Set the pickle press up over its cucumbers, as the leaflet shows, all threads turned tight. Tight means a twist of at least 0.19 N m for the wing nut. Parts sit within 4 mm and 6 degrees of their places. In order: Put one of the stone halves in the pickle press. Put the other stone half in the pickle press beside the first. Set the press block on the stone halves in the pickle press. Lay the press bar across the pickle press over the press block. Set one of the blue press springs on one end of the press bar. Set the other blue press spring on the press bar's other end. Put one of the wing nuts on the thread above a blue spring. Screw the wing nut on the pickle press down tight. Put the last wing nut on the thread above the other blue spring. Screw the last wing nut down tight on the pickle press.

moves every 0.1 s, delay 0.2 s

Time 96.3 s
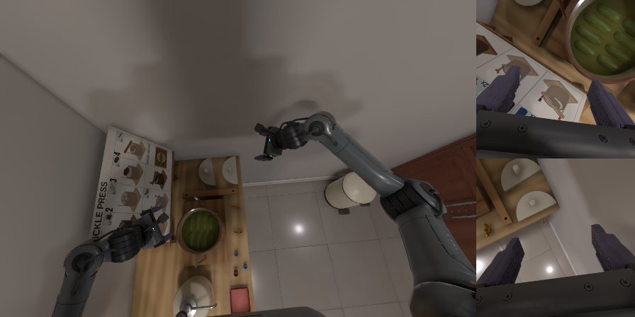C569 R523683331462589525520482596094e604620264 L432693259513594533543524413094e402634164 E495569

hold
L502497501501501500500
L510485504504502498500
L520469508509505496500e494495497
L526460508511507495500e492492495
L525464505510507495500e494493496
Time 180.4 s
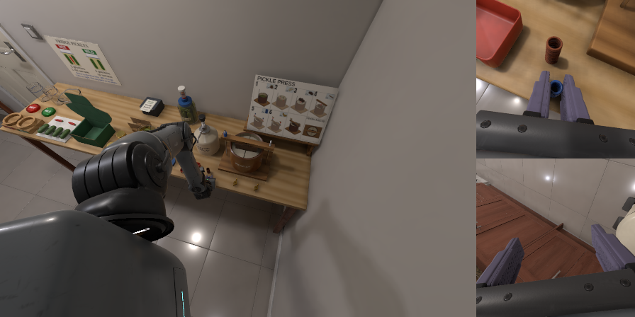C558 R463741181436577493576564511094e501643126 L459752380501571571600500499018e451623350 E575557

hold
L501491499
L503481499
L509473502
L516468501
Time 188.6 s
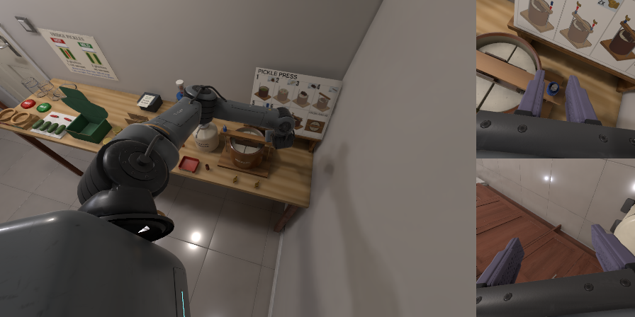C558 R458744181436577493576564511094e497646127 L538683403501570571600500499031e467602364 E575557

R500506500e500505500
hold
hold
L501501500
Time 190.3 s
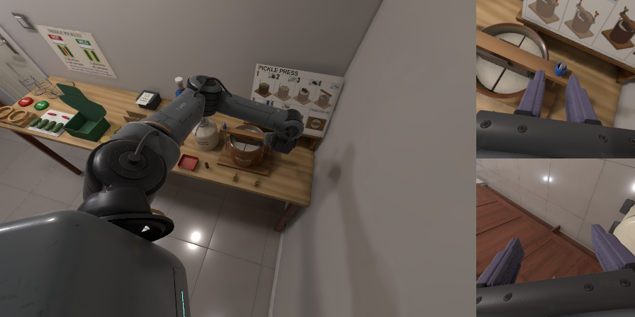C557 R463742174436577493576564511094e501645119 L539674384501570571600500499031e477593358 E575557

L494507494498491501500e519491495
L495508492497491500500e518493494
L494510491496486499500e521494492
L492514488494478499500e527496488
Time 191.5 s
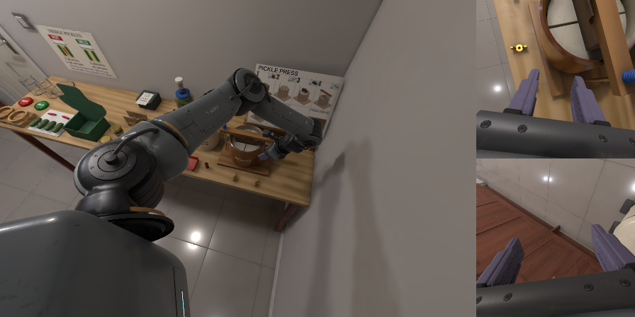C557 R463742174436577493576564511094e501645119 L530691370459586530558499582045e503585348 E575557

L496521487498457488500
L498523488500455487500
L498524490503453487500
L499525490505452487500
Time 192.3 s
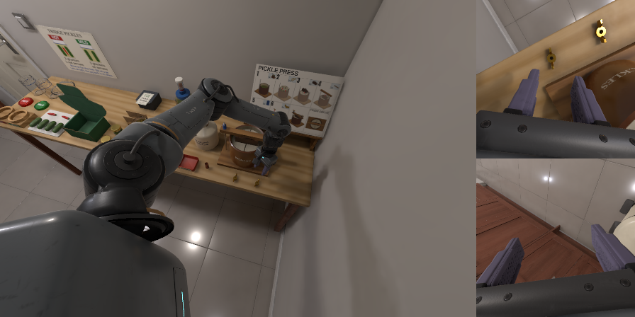C557 R463742174436577493576564511094e501645119 L528711360488599490432499574045e480597355 E575557

L498530495507474496500
L498525497503489498500
L499515499
L500506500
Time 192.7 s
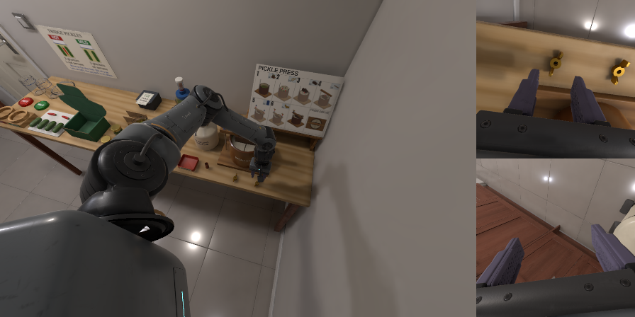C557 R463742174436577493576564511094e501645119 L527725358500600499404500527045e474603355 E575557

hold
hold
L500501500
L500508500
L500516500
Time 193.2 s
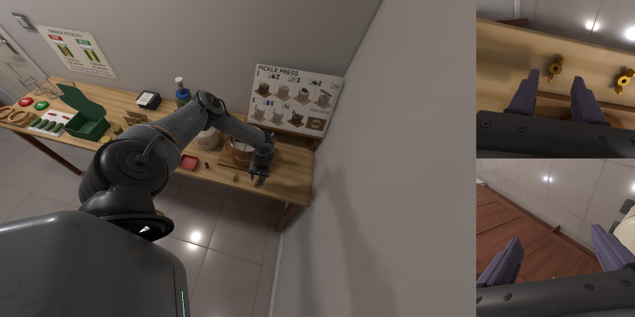C557 R463742174436577493576564511094e501645119 L526729357500600500403500525045e475605353 E575557

L500520499
L500520499
L500517500
L500513500500500500460
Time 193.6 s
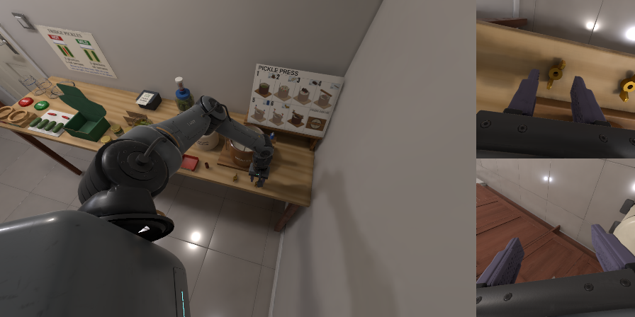C557 R463742174436577493576564511094e501645119 L526735357500600500403500525045e477609351 E575557

R500500500 L500508500500500500460
L500504500500500500460
hold
L500500500501500500463
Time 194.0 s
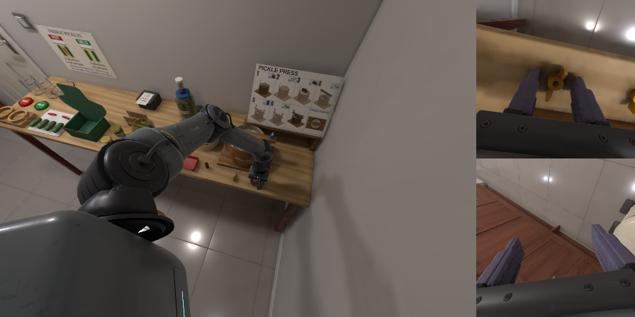C557 R463742174436577493576564511094e501645119 L526741357500600500403500525045e479613348 E575557

L500500500
hold
hold
hold
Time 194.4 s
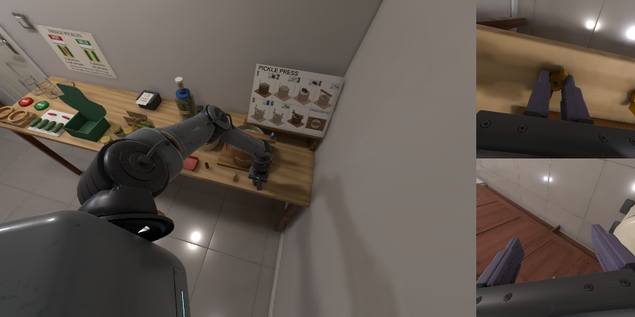C557 R463742174436577493576564511094e501645119 L526741357500600500403500525019e480614348 E575557

L499490499
L499479499
L500468501e490477515
L499460502
L498454506
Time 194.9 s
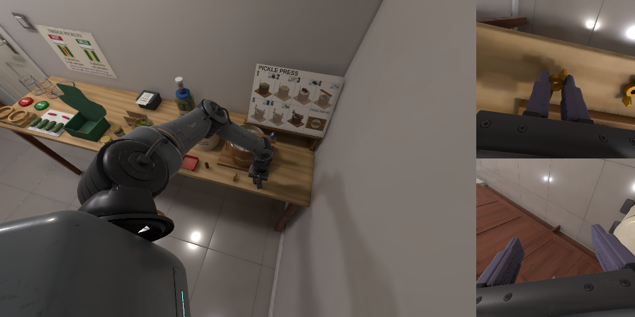C557 R463742174436577493576564511094e501645119 L526735357500600501403500525019e477611350 E575557

L496451510
L494450513
L491451515
L487453516
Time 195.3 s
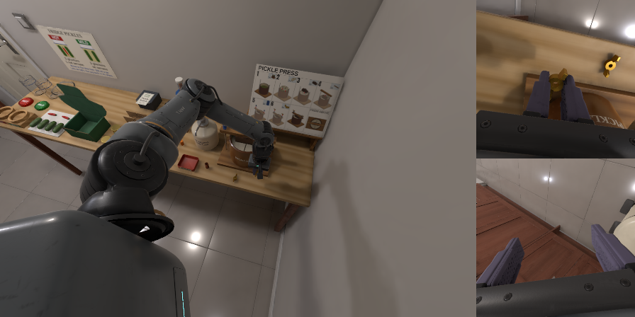C557 R463742174436577493576564511094e501645120 L525714360500600501403500525019e469598357 E575557

L484454517
L481455518
L479457519
L476460521
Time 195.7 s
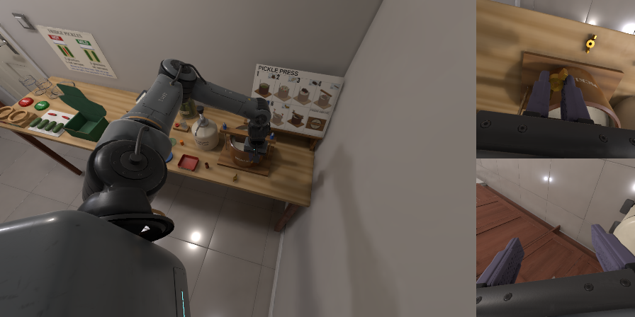C557 R463742174436577493576564511094e501645120 L519693368500600501403500525019e458586362 E575557

L474462523499499500500
L471465525499495500500
L470468527500490501500
L469472529500485501500
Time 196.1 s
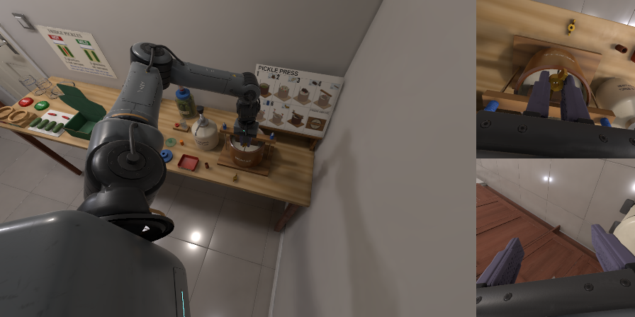C557 R463742174436577493576564511094e501645120 L508675377501600500403501523019e444575362 E575557

L468477533500482500500e479490496
L468485537500480500500
L471493540500480500500
L476503540500483500500
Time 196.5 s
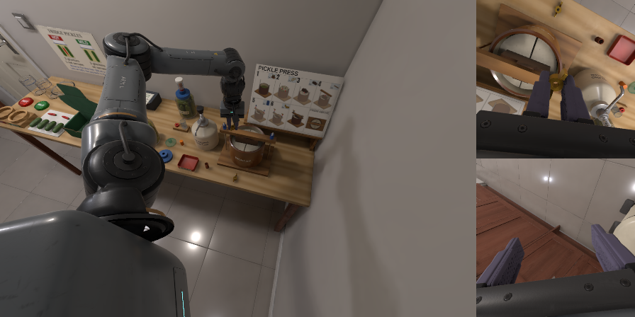C557 R463742174436577493576564511094e501645119 L494663391500600500400500500019e434569360 E575557

L483512536501487500500
L490517525501491500500
L496517514500495500500
L499510506
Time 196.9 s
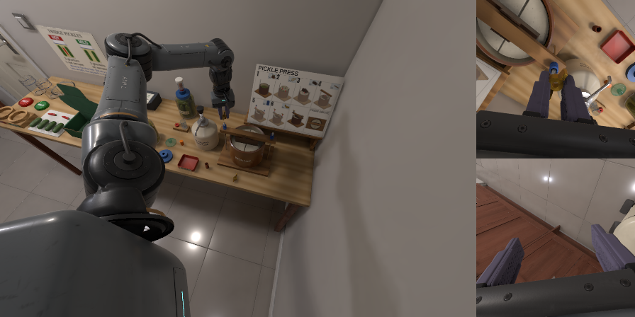C557 R463742174436577493576564511094e501645119 L484666408500600500403500476019e434569360 E575557

hold
hold
hold
hold
hold
